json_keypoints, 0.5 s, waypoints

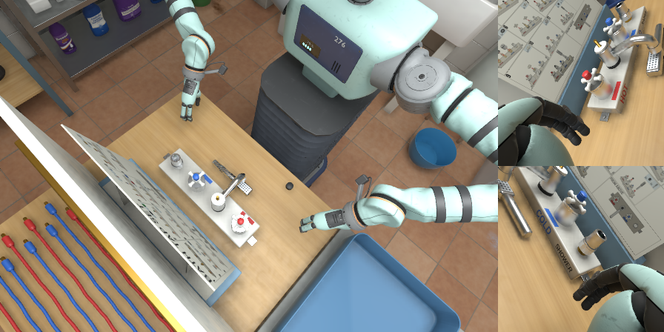R 373 -213 80, 0 1 -100, 92 39 0, 49, tips 13 9 105, 20 71 106, 5 70 105. L 387 299 152, 0 0 -100, -84 54 0, 45, tips 12 -11 104, 20 -68 105, 5 -68 105. Base. Camera 653 234 881, -32 -21 -92, -71 70 9
{"right": {"points": [373.3, -213.2, 200.0, 341.7, -226.1, 79.9, 404.9, -199.0, 80.1], "thumb": [12.8, 8.9, 104.5], "index": [19.9, 70.6, 105.5], "middle": [5.3, 70.0, 105.3]}, "left": {"points": [386.5, 298.6, 272.3, 359.3, 316.1, 152.3, 414.1, 281.3, 152.3], "thumb": [12.1, -10.8, 104.3], "index": [20.4, -68.5, 105.4], "middle": [5.4, -68.2, 105.5]}, "base": [0.0, 0.0, 0.000]}

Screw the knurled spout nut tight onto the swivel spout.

{"right": {"points": [334.6, -286.5, 162.0, 301.7, -298.3, 42.0, 367.7, -275.3, 42.0], "thumb": [12.9, 7.9, 104.5], "index": [19.9, 71.0, 105.5], "middle": [5.3, 70.3, 105.4]}, "left": {"points": [386.7, 298.7, 272.3, 359.3, 316.4, 152.2, 414.5, 281.4, 152.3], "thumb": [12.2, -10.9, 104.3], "index": [20.5, -68.8, 105.0], "middle": [5.3, -68.4, 105.5]}}
